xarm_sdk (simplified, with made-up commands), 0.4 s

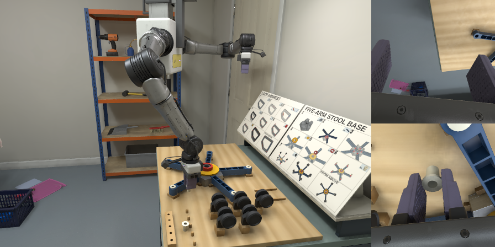R 263 -512 904, 0 -1 -100, -50 87 -1, 22. L 470 130 1311, 0 0 -100, 0 -100 0, 94. Base. Camera 403 -1315 1406, -19 94 -29, 98 20 1
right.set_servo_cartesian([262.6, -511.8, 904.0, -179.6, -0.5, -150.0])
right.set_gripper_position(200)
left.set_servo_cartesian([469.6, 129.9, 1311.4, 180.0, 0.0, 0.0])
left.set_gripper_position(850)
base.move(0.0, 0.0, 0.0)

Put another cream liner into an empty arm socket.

right.set_servo_cartesian([273.5, -428.4, 941.5, -179.7, -4.7, -150.0])
right.set_gripper_position(4)
left.set_servo_cartesian([469.8, 130.3, 1311.6, 180.0, 0.0, 0.0])
